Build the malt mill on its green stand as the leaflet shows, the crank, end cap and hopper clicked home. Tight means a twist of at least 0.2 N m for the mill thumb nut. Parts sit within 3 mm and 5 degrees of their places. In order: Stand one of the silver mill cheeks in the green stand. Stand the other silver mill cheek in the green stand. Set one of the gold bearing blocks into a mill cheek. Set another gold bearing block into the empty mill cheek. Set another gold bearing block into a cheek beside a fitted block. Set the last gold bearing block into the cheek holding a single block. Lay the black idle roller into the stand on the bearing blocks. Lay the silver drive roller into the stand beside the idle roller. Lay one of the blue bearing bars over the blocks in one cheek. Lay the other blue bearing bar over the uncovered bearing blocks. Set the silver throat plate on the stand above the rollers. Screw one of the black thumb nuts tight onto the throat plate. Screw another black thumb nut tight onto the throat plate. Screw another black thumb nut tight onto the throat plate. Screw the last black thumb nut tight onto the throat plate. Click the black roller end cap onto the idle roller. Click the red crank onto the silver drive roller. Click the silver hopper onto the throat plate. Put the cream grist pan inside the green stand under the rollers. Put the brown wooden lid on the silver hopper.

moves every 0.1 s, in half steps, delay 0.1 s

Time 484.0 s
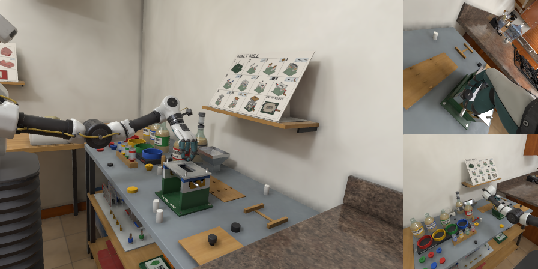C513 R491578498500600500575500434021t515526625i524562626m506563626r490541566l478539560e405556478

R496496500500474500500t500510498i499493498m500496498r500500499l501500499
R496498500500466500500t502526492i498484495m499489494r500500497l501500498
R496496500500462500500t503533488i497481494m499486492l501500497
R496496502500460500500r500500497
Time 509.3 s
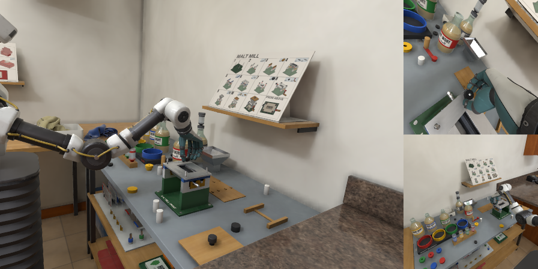C513 R490579499500600500551500586025t516527625i521568625m504566625r488566622l473571610e413568456

R496496500500536500500i500496500m500495500r500494500l500494500
R498496500500538500500t500499500i500496500m501500500r500494500l500494500
R498496500498540500500i500496500r500494500l500494500
R498498498498540500500t501508498i499497499m500496498r500500499
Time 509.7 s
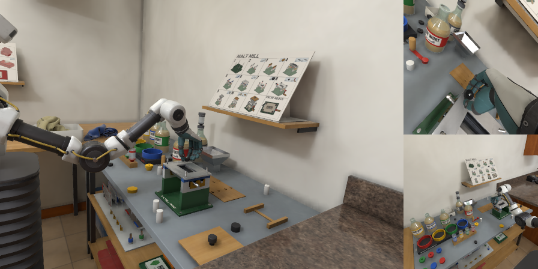C513 R490579499500600500570500571022t515527624i522564625m504564626r487557622l472563610e410572459

R498496498500542500500t503524492i499489496m500491497
R498496498500542500500t504533487i499484494m500488496r500503500
R498496498500542500500t505534485i499482493m501487495
R498496498498540498500t505536482i498480491m501486494
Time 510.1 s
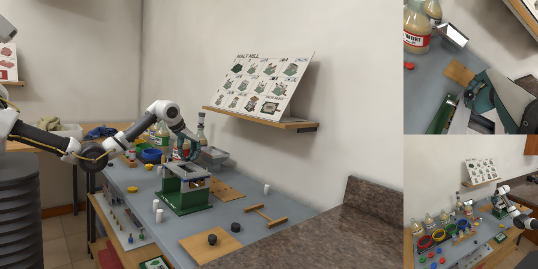C513 R490579499500600500587500549017t514531623i522562625m504564626r487558621l473560610e407573463

R500496498498540498500t506537481i497479491m501485493
R500496498498540500500
R500496498500532500500
R500496496500522500500
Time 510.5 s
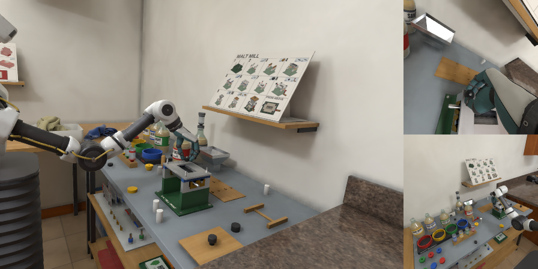C513 R490579499500600500597500524017t513532623i521563625m503564626r487558622l473560610e405573467

R500496496498516500500
R500496496498514500500
R500496496498514500500
R500496496500514500500
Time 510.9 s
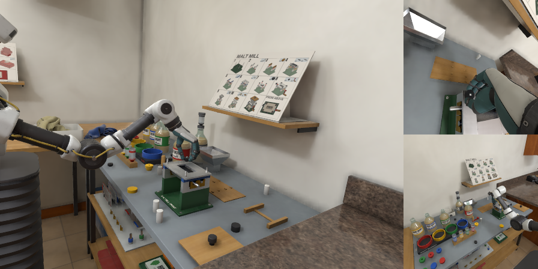C513 R490579500500600500599500515017t513532623i521563625m503564626r487558622l473560610e404573469

R500496494500514500500
R500496494500514500500
R500496494498516500500
R500496494498516500500
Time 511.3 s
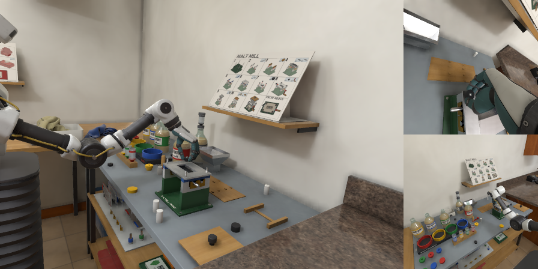C513 R490579500500600501600500506017t513532623i521563625m503564626r487558622l473560610e403572470

R498496494498514500500
R498496494498514500500
R500496494500514500500
R500496494500516500500
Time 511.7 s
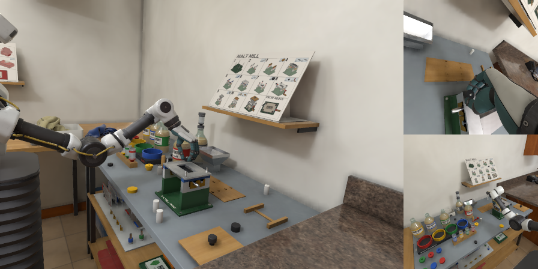C513 R490579500500600500600500495017t512532623i521563625m503564626r487558622l473560610e403571472

R498496494500516500500
R498496494498516500500t509537481
R500496492498514502500
R500496492498514502500
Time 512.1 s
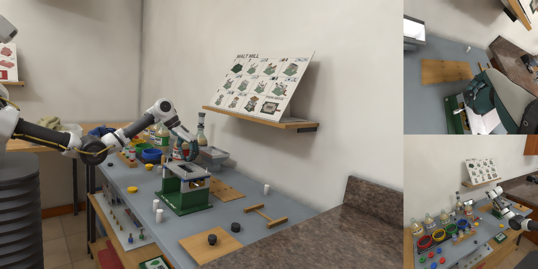C513 R490579500500600500599500486017t512532623i521562625m503564626r487558622l473560610e403570473

R498496492498516500500
R498496492500516500500
R498496492500516500500
R498496492500514500500
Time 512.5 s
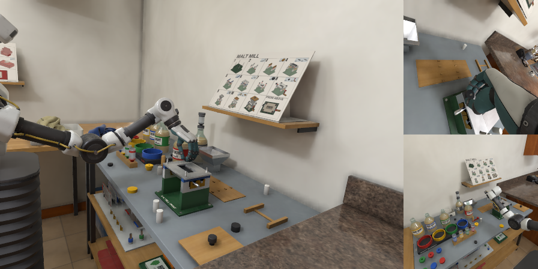C513 R490579500500600500598500478017t512532623i521563625m503564626r487558622l473560610e403569474

R498496492498514500500
R498496492498516502500t510537482m501484493
R498496492498516502500
R498496492498516500500
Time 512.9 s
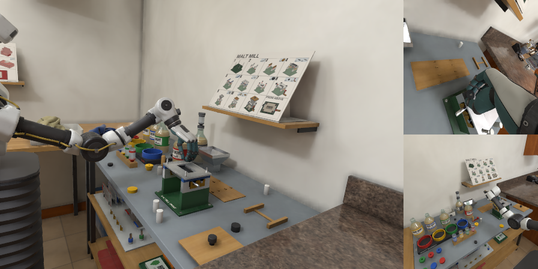C513 R491579500500600500595500468017t512532623i521563625m503564626r487558622l473560610e403567475

R498496492498516500500
R498496492500516500500
R498496492500516502500
R496496492500518502500
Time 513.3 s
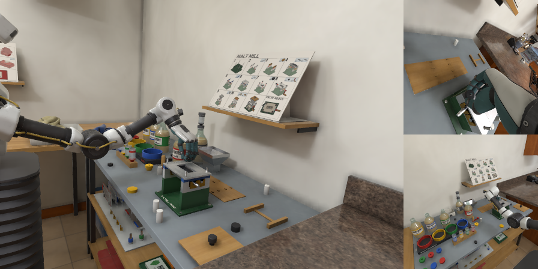C513 R491579500501600500591500460017t512532623i521562625m503564626r487558622l473560610e403565476

R496496492498526500500
R496496498500500500500t511537481
hold
hold
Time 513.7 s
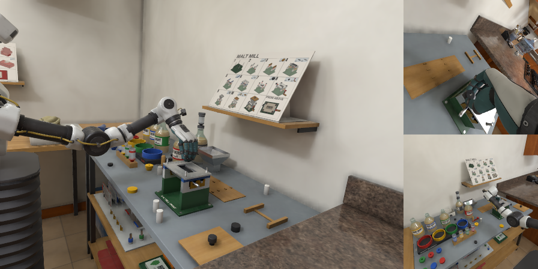C513 R491579500500600500589500455017t512532623i520562625m503564626r487558622l473560610e403564476

hold
hold
R496496494498508500500
R497494490498516502500
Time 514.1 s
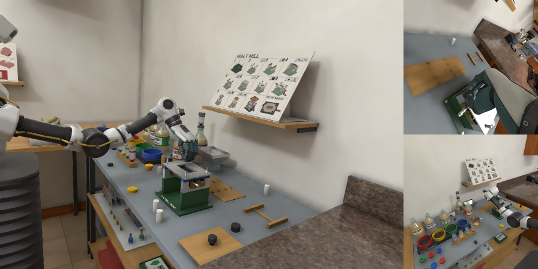C513 R491579500501600501589500455017t513532623i520563625m503564626r487558622l473560610e403564476

R497494490498520502500
R495494490498522500500
R495494490500524500500
R495494490500522500500
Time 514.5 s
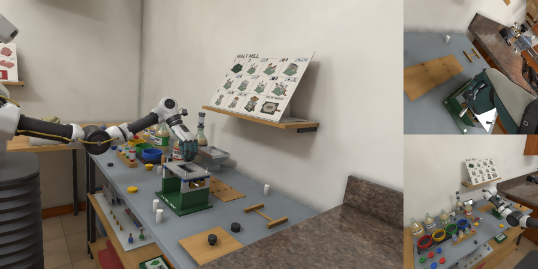C513 R491579500501600500584500446017t512532623i521563625m503564626r487558622l473560610e404561477

R495494490500518502500
R495494490498514502500
R495494490498512502500t512537481m502483492
R493494490498510500500
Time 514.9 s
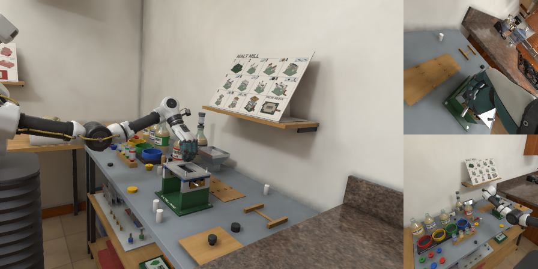C513 R491579500500600500578500437017t512532623i521562625m503564626r487558622l473560610e404557478

R493494490500510500500
R496496498500500500500
hold
hold
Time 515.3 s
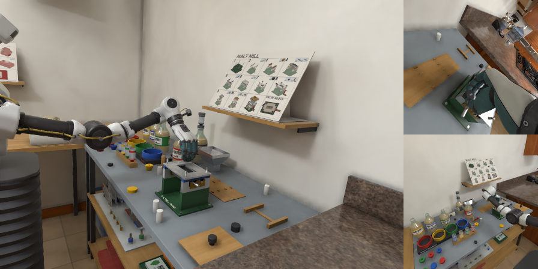C513 R491579500501600500578500437017t512532623i521562625m503564626r487558622l473560610e404557478

Rt513537481
hold
R496496500500500500500
hold
hold
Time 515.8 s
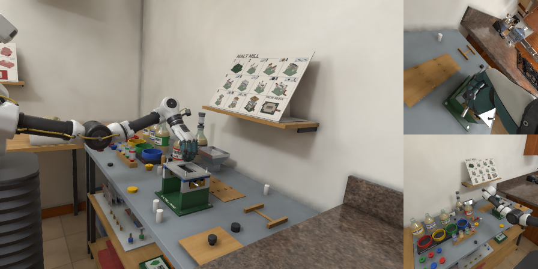C513 R491579500501600500578499437017t512532623i521562625m503564626r487558622l473560610e404557478

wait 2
R496496498t508520493i499489496m501491496
Rt500499500i500499500m500499500
Rt500498500i500502500m500502500r500502500l500502500
Rt500496500i500504500m500504500r500505500l500505500
Rt502491500i500510500m500508499r500513500l499514500
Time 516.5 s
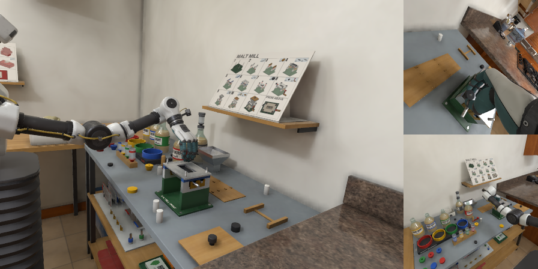C513 R491579500501600500578500437021t511529623i521564625m503566626r487559622l472561610e404557478

Rt503491500i500511500m501508499r500510500l500512500
Rt503495501i500507501m501503500r500508500
R496492500500502500500i500500501
R496470500t501501501i500497500m500498500
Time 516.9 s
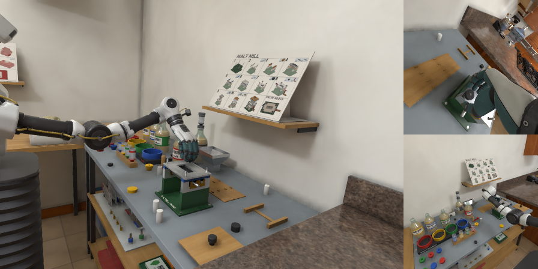C513 R491579500501600500578500437038t514521624i521575626m504573625r487571622l472574610e404557478

R494446502500498500500t501499501i500499500m500501500r500503500l500502500
R483440517502482504500t501499500
R470452532502462508500
R456472544503444510500
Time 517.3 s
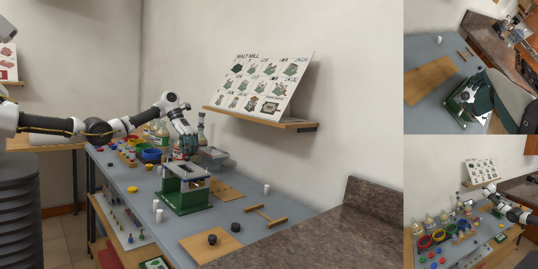C513 R490572501500600501580501440037t515520625i521573626m504573625r487574622l472575610e405553479

R449484549502432508500
R441504549502426506500
R440518543502426500500
R440534533502430496500
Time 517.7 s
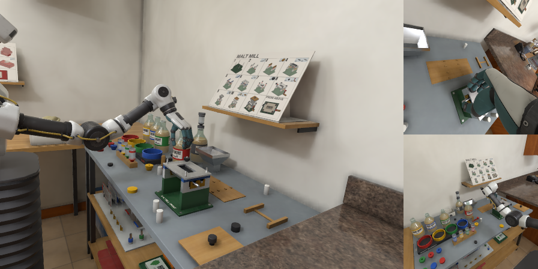C513 R481569510494600501597506478038t515520624i521573626m504573626r487574622l472576610e400560481

R443540525502436494500
R451538517500450494500
R462530508500464496500
R478518503500482498500
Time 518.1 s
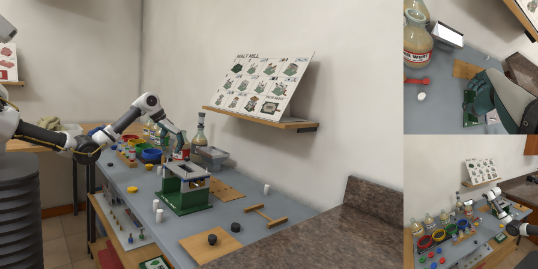C513 R470577515498600499597503524038t515520624i521573626m504573626r487574622l472576610e390576481

hold
hold
R498496500500500500500
hold
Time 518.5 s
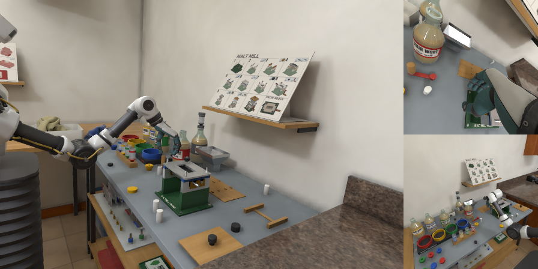C513 R468579516498600499596502529038t515520624i521573626m504573626r487574622l472576610e389578481

B498499503
B491498513
B481495528
B471493542
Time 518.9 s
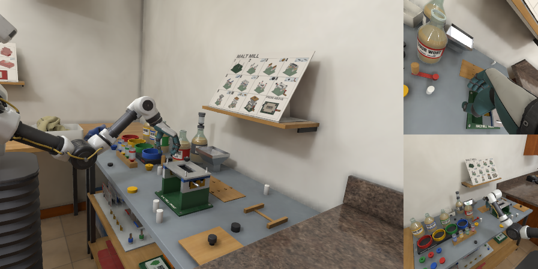C513 R466580518498600499595503532038t515520624i521573626m504573626r487574622l472576610e388578481

B463490553
B457488563
B453486570
B450485574
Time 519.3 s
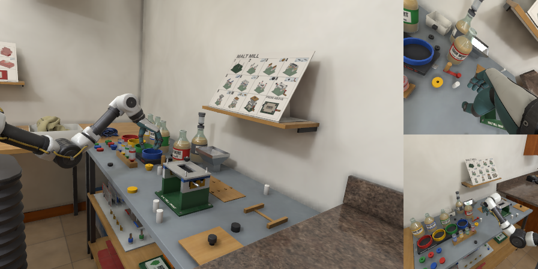C513 R438579531498600499587502549038t515520624i521573626m504573626r487574622l472576610e370578480

B450485574
B453486570
B458488562
B465490553
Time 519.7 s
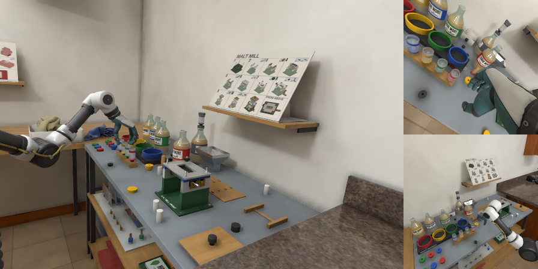C513 R408579539499600499575502566038t515520624i521573626m504573626r487574622l472576610e352578475

B473493541
B481495528
B491498513
hold
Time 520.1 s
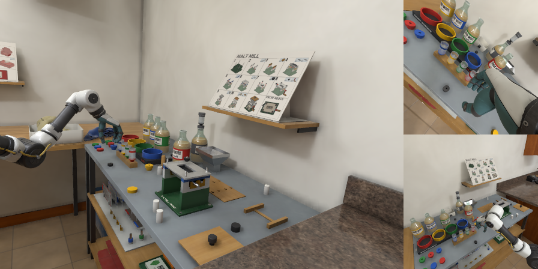C513 R395579540499600498569502573038t515520624i521573626m504573626r487574622l472576610e344578471

hold
hold
hold
hold
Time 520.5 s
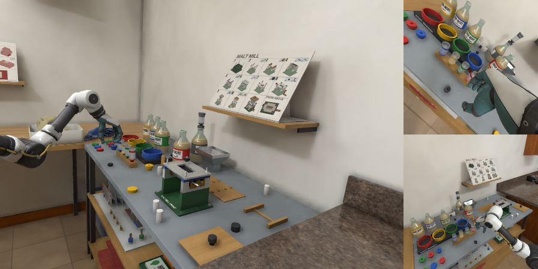C513 R395579541499600498569502573038t515520624i521573626m504573626r487574622l472576610e344578472

hold
hold
hold
hold
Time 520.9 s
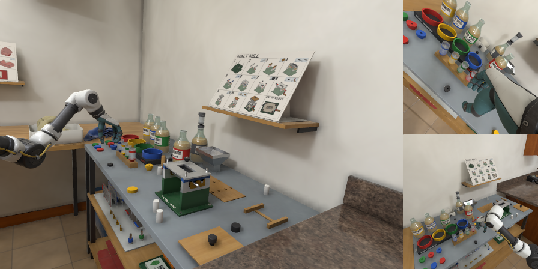C513 R395579541499600498569502573038t515520624i521573626m504573626r487574622l472576610e344578471

hold
R496506506498486500500
R497520514494472500500
R495534522492456500500
R495542526492444500500
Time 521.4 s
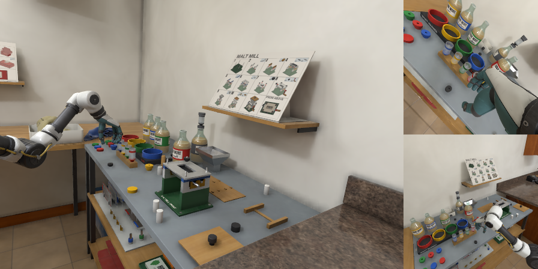C513 R395582543499600495559504580038t515520624i521573626m504573626r487574622l472576610e346578471

R494548528494436502500
R491550527496432502500
R491548525502432502500
R491544523506434504500
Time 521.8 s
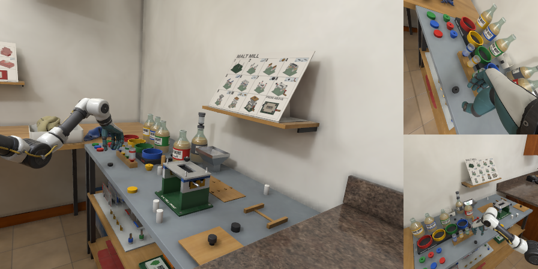C513 R394592548501600491520509598038t515520624i521573626m504573626r487574622l472576610e353577470

R491538519510442503500
R493532514512450503500
R493526510510460503500
R494516506508472504500
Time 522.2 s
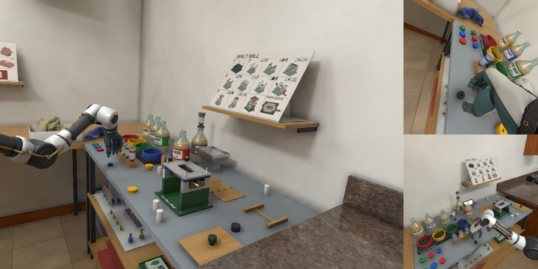C513 R393600552501600497482503598038t515520624i521573626m504573626r487574622l472576610e358576468

R494506504506484502500
hold
hold
R498496498
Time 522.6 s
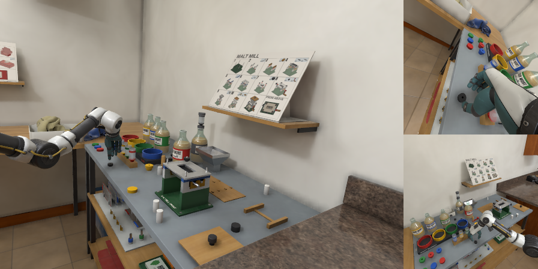C513 R392602553500600500472500596038t515520624i521573626m504573626r487574622l472576610e359576468

hold
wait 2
R498518498
R498538498
R498550498
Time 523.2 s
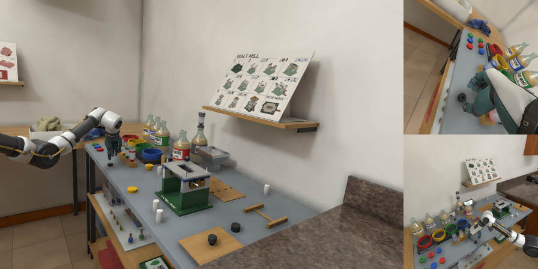C513 R393603553500600500472500596038t515520624i521573626m504573626r487574622l472576610e359576468

R498542498t500505500i500494500m500495500r500494500l500497500
R498524498
Rt500505500i500493500m500494500r500494500
Rt500504500i500493500m500494500r500494500l500496500
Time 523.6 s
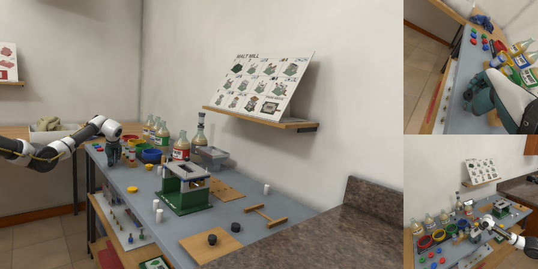C513 R393612553500600500472500596029t515524624i521568626m504569626r487569622l472573610e359579466

Rt500504500i500493500m500494500r500494500l500496500
Rt500504500i500493500m500494500r500494500l500495499
Rt500499500i500498499m500494500r500494500l500494499
Rt500503499i500496498m500499499r500493500l500490500
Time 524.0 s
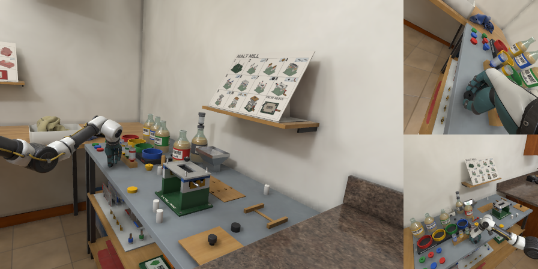C513 R393612553500600500472500596021t515526625i521562626m504563626r487562622l472568609e359579466

Rt500509498i499494498m500499499l500490500
Rt501514497
Rt501512497m500498499
Rt501511497i500493498m500496498r500499500
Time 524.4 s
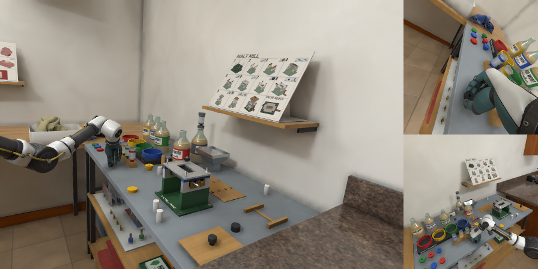C513 R393612553500600500472500596020t515527624i521561626m504563626r487556622l472558609e359579466

R496484500i500491497
R498462500
R510436497500502500500t500511498
R530416490498506500500t500512497i499492498
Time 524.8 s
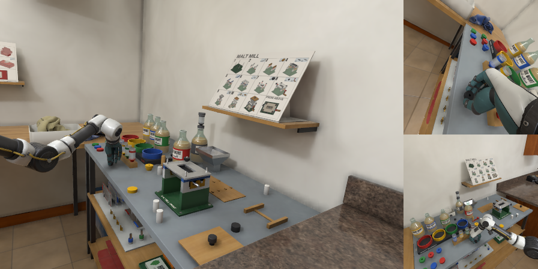C513 R393608553500600500472500596019t515528624i521561626m504563625r487555622l472557609e359577467

R555406479498512498500
R582406465498518498500
R599416450498522498500t501513497
R609424442498524500500i500491497
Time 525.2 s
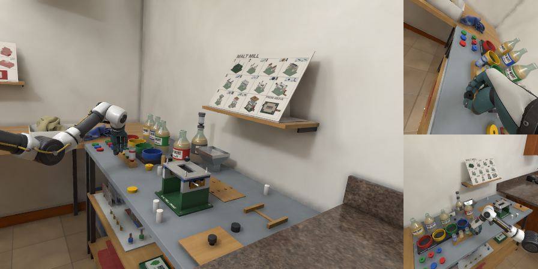C513 R403593550501600499479501598019t515528624i521561626m504563625r487555622l472557609e365572468

R609432436498524500500
R608438430498526500500
R606442424500526498500t501514496i499491497m501495499
R604444418500528498500
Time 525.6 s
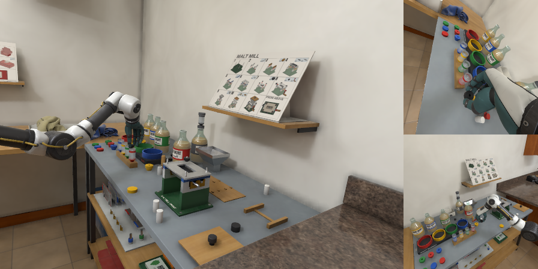C513 R425580537500600498496502600019t515528624i522560626m504563625r487555622l472557609e378565463

R601448412500528500500
R599450406500528500500m500495498
R597456401500528500500
R591460399500528500500
